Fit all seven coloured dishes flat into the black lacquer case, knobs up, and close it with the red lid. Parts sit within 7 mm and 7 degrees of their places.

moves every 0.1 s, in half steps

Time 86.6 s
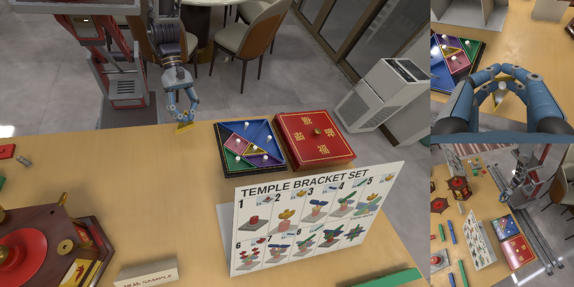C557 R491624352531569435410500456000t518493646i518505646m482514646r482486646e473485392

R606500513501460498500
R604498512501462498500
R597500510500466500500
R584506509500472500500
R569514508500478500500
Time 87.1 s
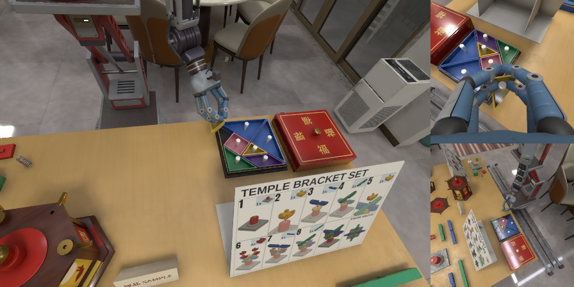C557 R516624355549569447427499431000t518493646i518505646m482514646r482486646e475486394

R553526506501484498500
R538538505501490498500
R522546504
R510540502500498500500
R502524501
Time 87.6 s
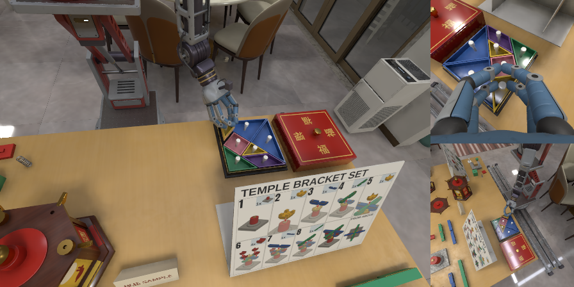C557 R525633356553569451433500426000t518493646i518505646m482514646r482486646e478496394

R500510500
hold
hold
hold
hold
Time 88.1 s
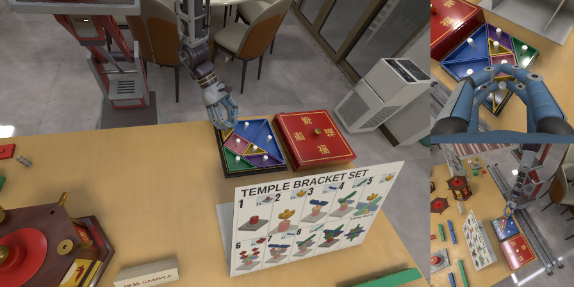C557 R525634356554569451433500426000t518493646i518505646m482514646r482486646e479497394

hold
hold
R500502500i500497499
R498506499
R498510499
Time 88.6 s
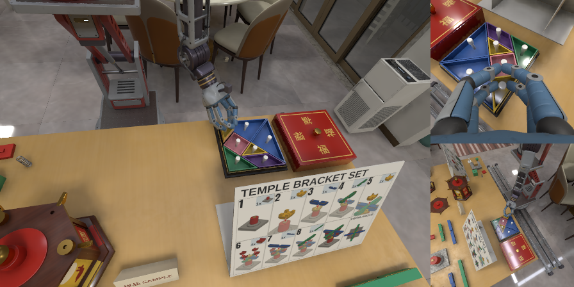C557 R525635356554569451433500426000t518493646i518506646m482514646r482486646e479497393

R498512499i500497498
R500512500
R501512498501498498500
R503510499
R500510500500500500500
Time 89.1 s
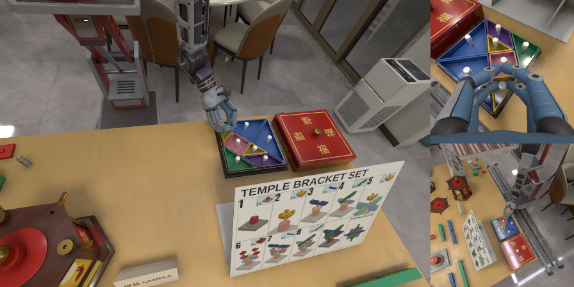C557 R525638356554569452434501425000t518493646i518506646m482514646r482486646e479501392

R501510503
R500512500
R500512500
R498512499
R500510500
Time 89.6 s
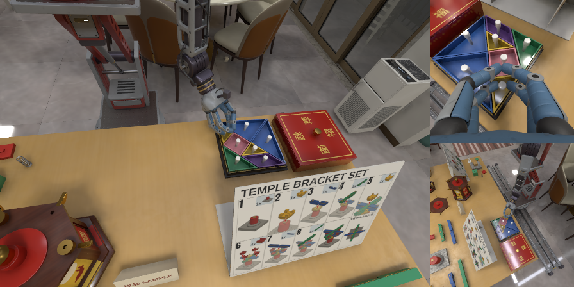C557 R525641356554569452433500425000t518493646i518506646m482514646r482486646e480503392

R500510500
Ri500496499
R500504500
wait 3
Rt500501499i500498499m500497499r500504499
Rt500495500i500505500m500500499r500500499
Rt500489500i500513500m500504500r500496500
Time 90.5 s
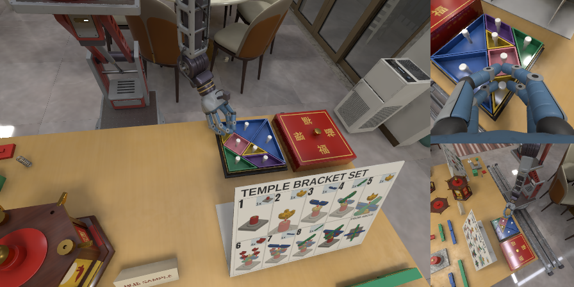C557 R525642356554569452433500425000t518491646i518506646m482514646r482485646e480504392

Rt500488501i500515501m500505501r500495501
Ri500511501m500505501r500495501
Rr500497500
R500488500t500499500i500501500m500501500r500499500
R500470500
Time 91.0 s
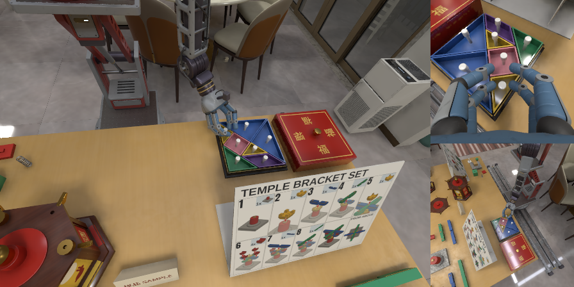C557 R525641356554569452433500425025t518480647i518520647m482520647r482480647e480504392

R500446500t500498500i500503500m500503500r500497500
R500428500t500494500i500506500m500507500r500493500
R500422500t500493500i500507500m500508500r500492500
R500428500
R500450500
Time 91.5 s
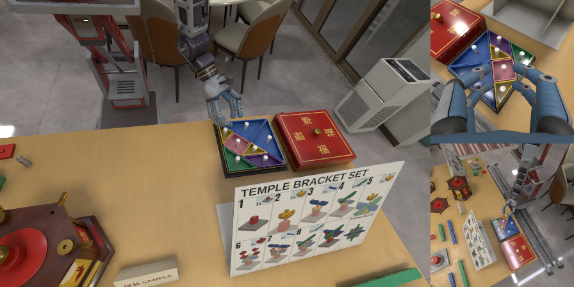C557 R525625356554569452433500425037t518473647i518527647m482527647r482473647e476489394

R500474500
hold
hold
hold
B500503500
B500513500
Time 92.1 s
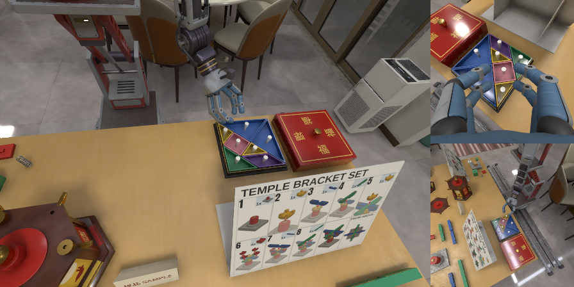C557 R525622356554569452433500425039t518472647i518527647m482528647r482472647e475486395

B500528500
B501544500
B501555501
B500562501
B500565501
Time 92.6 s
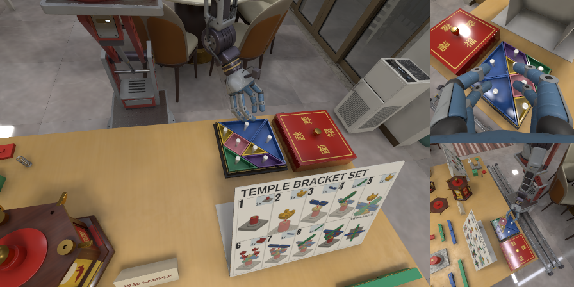C557 R546622361554569452434500425039t518472647i518528647m482528647r482472647e496486400

B501564500
B501558500
B501548500
B501536500
B500521500
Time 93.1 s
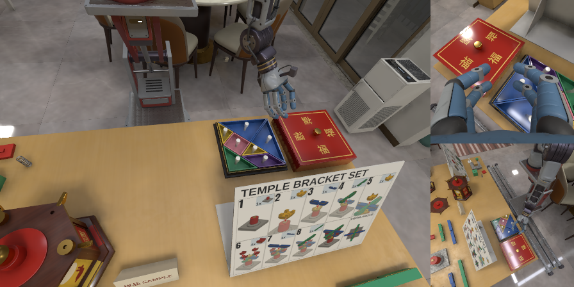C557 R573622366554569452433500425039t518472647i518528647m482528647r482472647e523486405

hold
hold
hold
hold
hold
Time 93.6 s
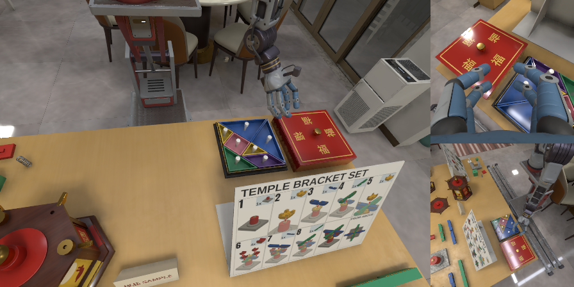C557 R575622367554569452434500425039t518472647i518528647m482528647r482472647e524486405

R522508499505496504500
R543518499511492510500
R567526497515486516500
R578526497520480520500
R581522493519478524500
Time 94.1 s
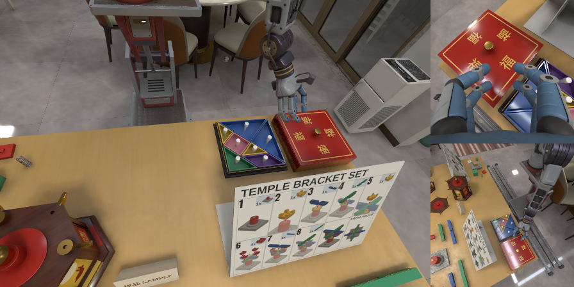C557 R587627367551578464440502420039t518472647i518528647m482528647r482472647e526489404

R574516489518478526500
R566506488516478527500
R556500486516478527500
R549490488515478529500
R542488490513476528500
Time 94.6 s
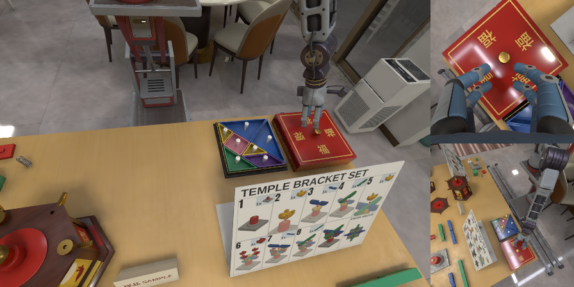C557 R601629365538591483455502411039t518472647i518528647m482528647r482472647e527497402

R530484483511478529500
R518490479510480531500
R508504479507484528500
R501520485505488521500
R498520493
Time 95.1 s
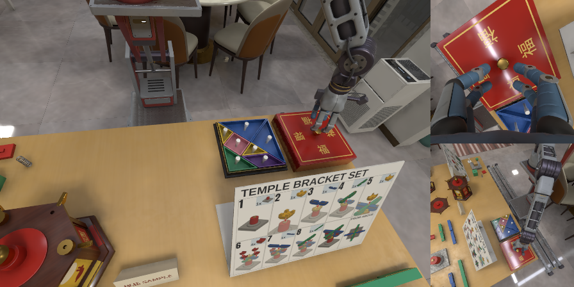C557 R606629360515599496471500404039t518472647i518528647m482528647r482472647e530510399

hold
hold
hold
R500516500
R500530500
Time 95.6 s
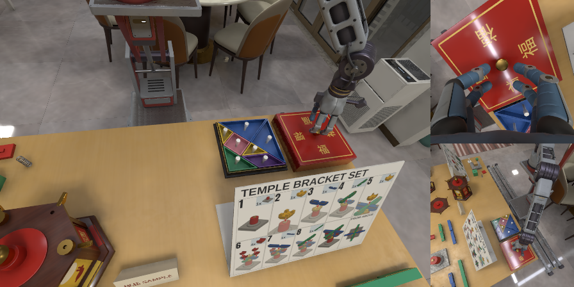C557 R606631360513599496472500404039t518472647i518528647m482528647r482472647e530512399

R500540500
R499536502
R499528502
R500518500
hold
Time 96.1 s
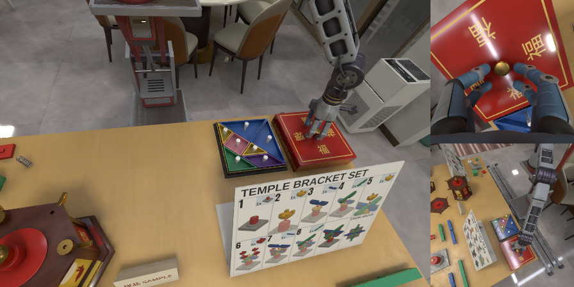C557 R606639360513599496472500404039t518472647i518528647m482528647r482472647e531519398

R500504500
hold
Rt500504500i500496500m500496500r500504500
Rt500506500i500494500m500495500r500505500
Rm500495500r500505500
Rt500506500i500494500m500495500r500505500
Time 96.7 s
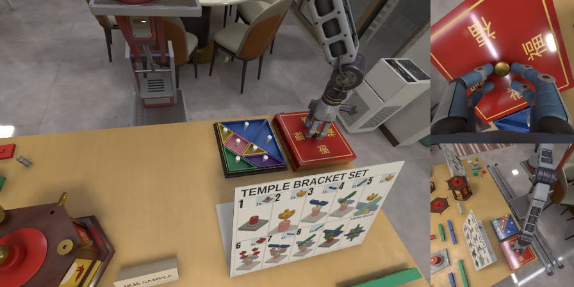C557 R606639360514599496472500404028t518478647i518522647m482523647r482477647e531519398

Rt500505500i500494500m500495500r500505500
Rt500505500i500494500m500495500r500505500
Rt500500499i500499500m500495500r500505500
Rt500500499i500499499m500495500r500505500
Rm500495500r500505500
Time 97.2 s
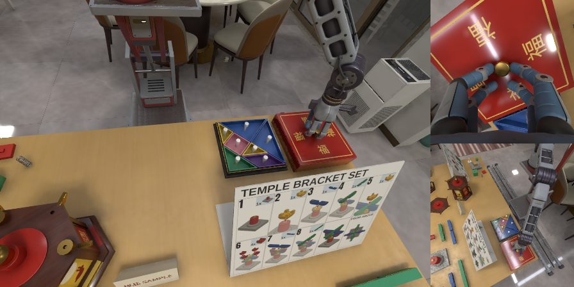C557 R606639360514599496472500404025t518479647i518520647m482517647r482483647e531519398

Rm500495500r500505500
Rm500495500r500505500
Rm500494500r500505500
Rm500494500r500506500
Rm500494500r500506500
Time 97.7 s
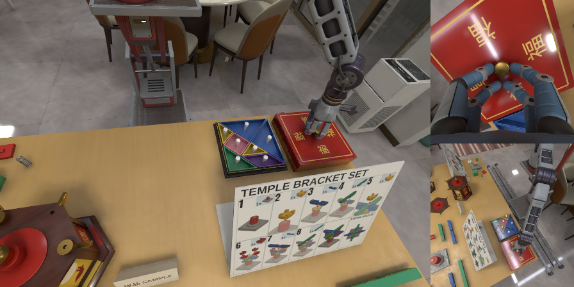C557 R606639360514599496472500404025t518479647i518520647m482508647r482491647e531519398

Rm500495500r500506500
Rt500509497i500487495m500489494r500511494
Rt500517493i500475489m500478486r500522486
Rt500523490i500467484m500470480r500529480
Rm500472481
Ri500468484m500472482
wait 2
R500490500
R500478500
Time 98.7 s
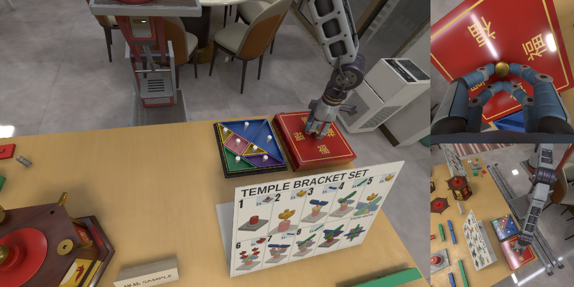C557 R606639360513599496472500404020t518482646i518518646m482505645r482495645e531519398

R500458500
R498446499
R490432498
R478428496
R464436493
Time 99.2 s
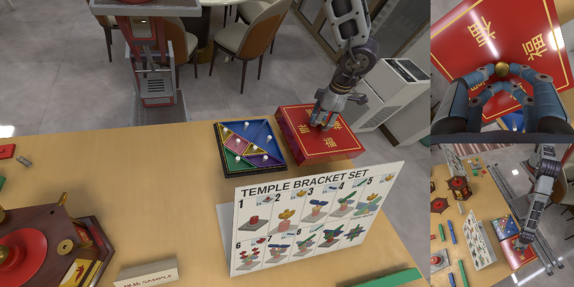C557 R604625360514599496472500404020t518482646i518518646m482505645r482495645e529506399

R448452492
R429470489
R416482486
R401494485
R392496482500502500500
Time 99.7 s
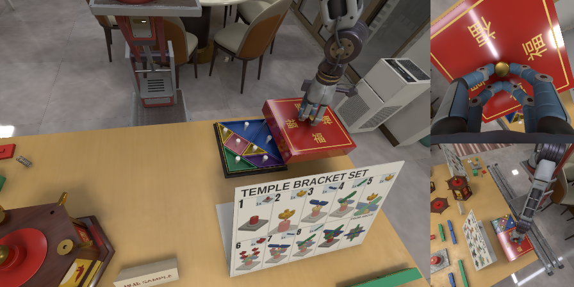C557 R586618357514599496472500404020t518482646i518518646m482505645r482495645e521489396

R387498482
R387498482
R389498483
R395498485
R407498485501502503500
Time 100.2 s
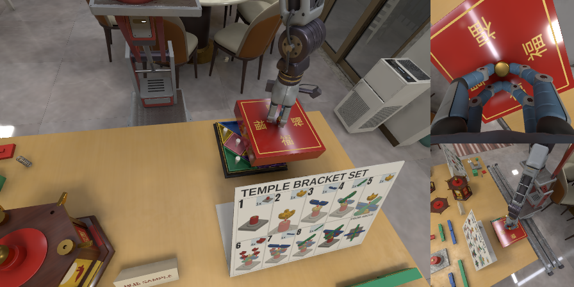C557 R558618353514599496471500404020t518482646i518518646m482505645r482495645e509477389

R423500489
R441508491
R456518492
R472528494
R484532496
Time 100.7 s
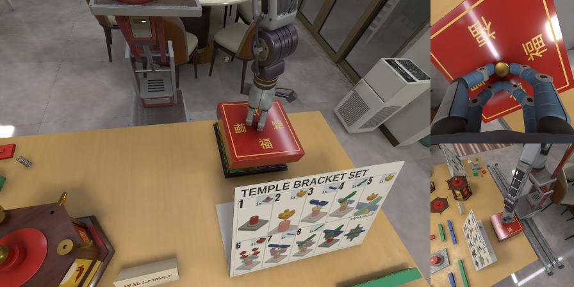C557 R544622351513599496470500405020t518482646i518518646m482505645r482495645e504476384

R496522501
hold
hold
hold
hold
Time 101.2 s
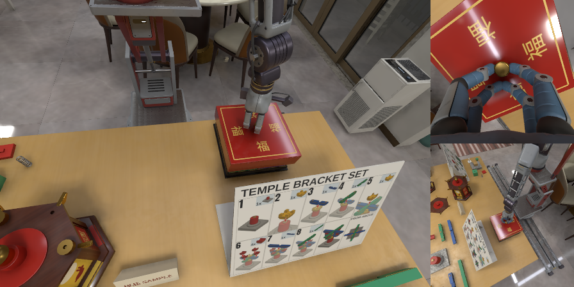C557 R543625351513599496470500405020t518482646i518518646m482505645r482495645e504478383

R500500500499500497500
R500504500
R500508500
R502510501
R500510500
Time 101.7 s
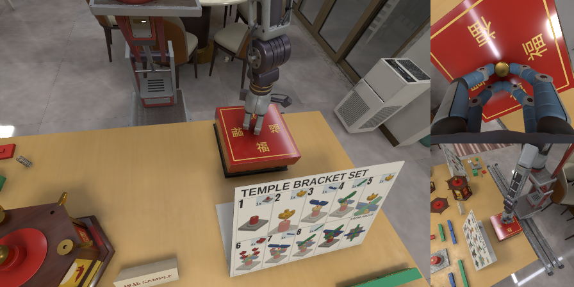C557 R543626351513599496470500405020t518482646i518518646m482505645r482495645e505479383

R499510502
R500510500
R500510500
R500510500
R500510500
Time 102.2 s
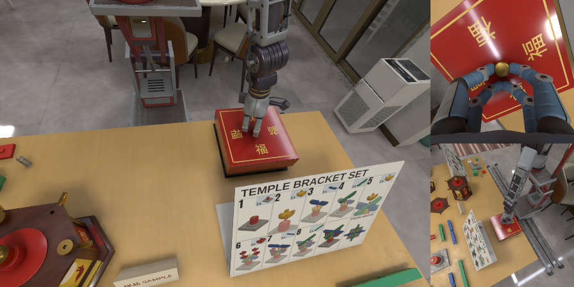C557 R543629351513599496470500405020t518482646i518518646m482505645r482495645e506481382

R500510500
R500510500
R500510500
R500510500
R500510500
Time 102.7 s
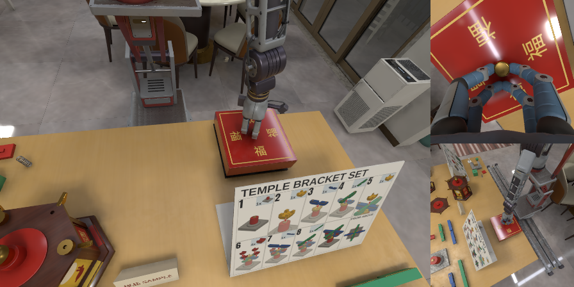C557 R543632351513599496470500405020t518482646i518518646m482505645r482495645e507484381

R500508500
R500510500
R500510500
R500510500
R500508500
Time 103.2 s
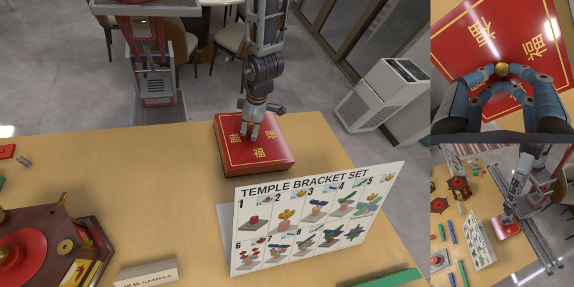C557 R543635351513599496470500405020t518482646i518518646m482505645r482495645e507486380

R500508500
R500508500
hold
R500502500
hold
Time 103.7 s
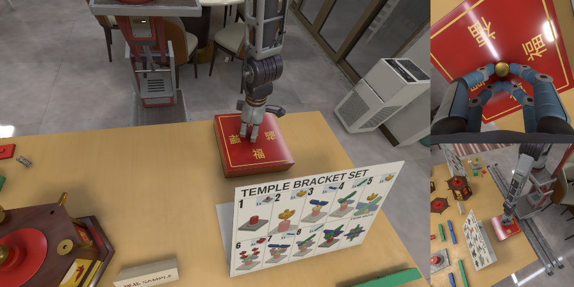C557 R543637351514599496470500405020t518482646i518518646m482505645r482495645e508488380

hold
R500498500
hold
hold
hold
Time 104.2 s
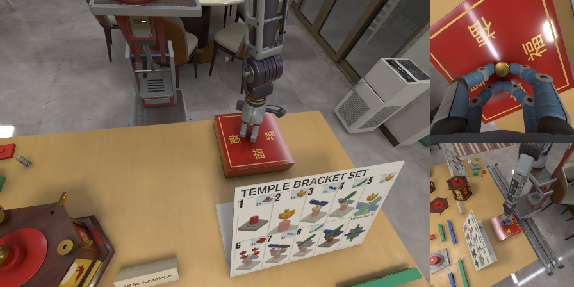C557 R543637350514599496470500405022t518480646i518519647m482506646r482494646e508488380

R500500500t500519491i500473488m500475485r500524485
Rt500508497i500488496m500489495r500511495
Rt500499500i500500501m500501500r500499500
Ri500501500m500502500r500499500
Rm500502500r500498500
Rt500500499i500500499
Rt500498500i500502500m500502500r500498500
Rt500494500i500506500m500507500r500493500
Rt500491501i500509500m500513501r500486501
Rt500494501i500506500m500516501r500484501
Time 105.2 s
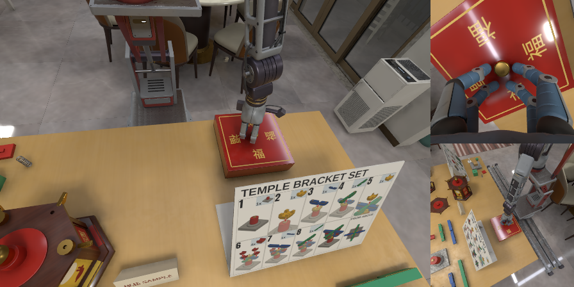C557 R543637351514599496470500405035t518474646i518525647m482514646r482486646e508488380

Rt500498500i500502500
Rt500501500i500499500r500494500
Rt500500499i500499500m500504500r500496500
R500482500t500499500i500501500m500503500r500497500
R497458501t500500501i500501500
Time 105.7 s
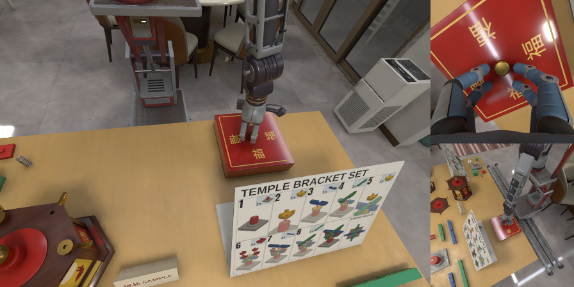C557 R543635351514599496470500405040t518471646i518528647m482527647r482473647e508487380

R485428505t500498501i500503500m500504500r500496500
R471412509t500499500i500501500m500502500r500498500
R455408513t500496500i500504500m500505500r500496500
R443418517t500500499i500501500m500501500r500499500
R443438517t500497500i500504500m500503500r500497500
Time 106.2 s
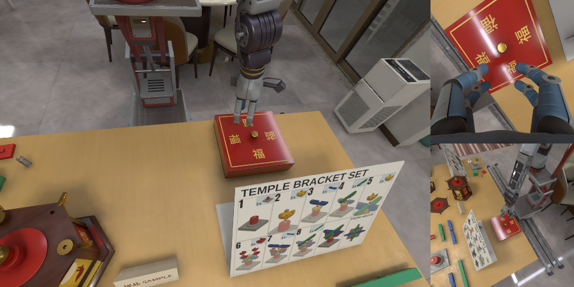C557 R533614354514599495470500405045t518469647i518531647m482531647r482469647e498468385

R454456515t500496500i500505500m500505500r500495500
R474476507
hold
hold
hold
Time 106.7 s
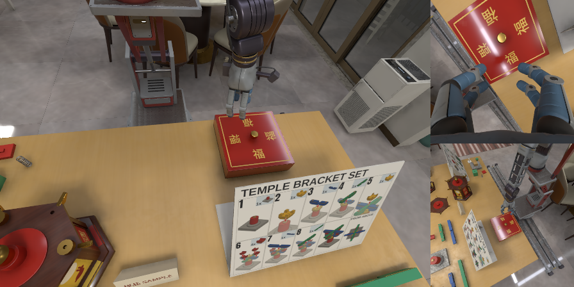C557 R529610355514599496470500405054t518465647i518535647m482535647r482465647e493462387

hold
hold
hold
hold
hold
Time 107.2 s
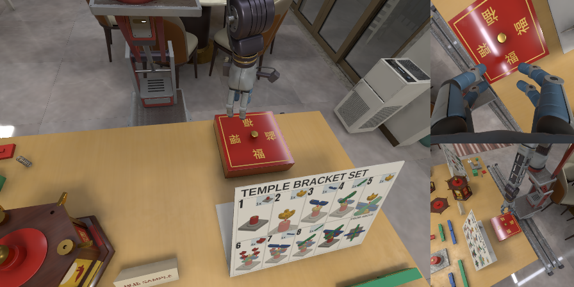C557 R529610355514599496470500405054t518465647i518535647m482536647r482465647e493462387

hold
hold
hold
hold
hold
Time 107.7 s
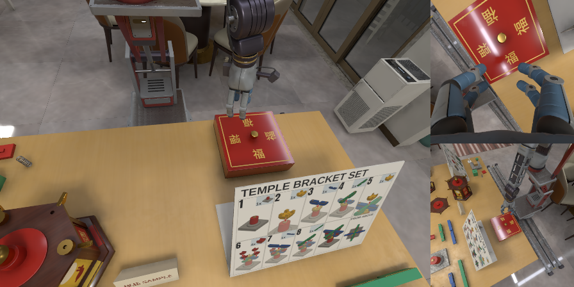C557 R529610355514599496470500405054t518465647i518535647m482536647r482465647e493462387

done
